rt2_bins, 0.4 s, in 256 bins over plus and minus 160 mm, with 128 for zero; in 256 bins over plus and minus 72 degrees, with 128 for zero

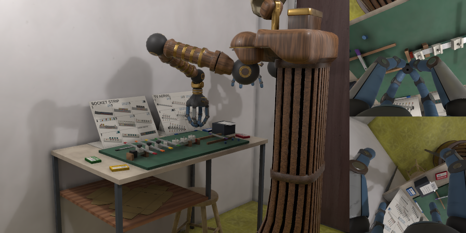R 450 -678 318, 0 0 -100, 0 100 0, 195, tips 0 -110 179, 109 0 179, 0 109 179, -109 0 179. L 485 -23 136, 0 0 -100, -21 98 0, 21, tips 0 19 178, 20 0 178, 0 -21 178, -20 0 177. Base. Camera -612 1918 573, 53 -83 -17, -84 -54 0

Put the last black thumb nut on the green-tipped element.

0 128 128 128 128 128 128 0 128 128 128 128 128 128 128 128 128 128 128 128 143 180 128 128 128 158 247 128 128 128 128 128 128 128 128 128 128 128 128 128 128 128
